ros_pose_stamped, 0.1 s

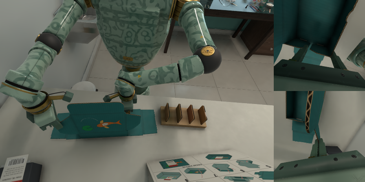R 629 -144 181, 10 8 -99, 72 68 13, 2. L 453 69 63, 7 1 -100, -94 -33 -7, 75. Base. Camera 759 158 682, -57 -8 -82, -21 98 5
right_pose: {position: {x: 0.6286, y: -0.1436, z: 0.1813}, orientation: {x: 0.395, y: 0.917, z: 0.059, w: 0.030}}
right_gripper: {position: 0.0022}
left_pose: {position: {x: 0.4525, y: 0.0694, z: 0.0627}, orientation: {x: -0.816, y: 0.577, z: -0.023, w: 0.024}}
left_gripper: {position: 0.0754}
base: {forward: 0.0000, left: 0.0000, turn_left: 0.000}

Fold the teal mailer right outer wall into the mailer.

right_pose: {position: {x: 0.6317, y: -0.1392, z: 0.1778}, orientation: {x: 0.338, y: 0.939, z: 0.051, w: 0.030}}
right_gripper: {position: 0.0342}
left_pose: {position: {x: 0.4528, y: 0.0700, z: 0.0570}, orientation: {x: -0.816, y: 0.577, z: -0.018, w: 0.017}}
left_gripper: {position: 0.0744}
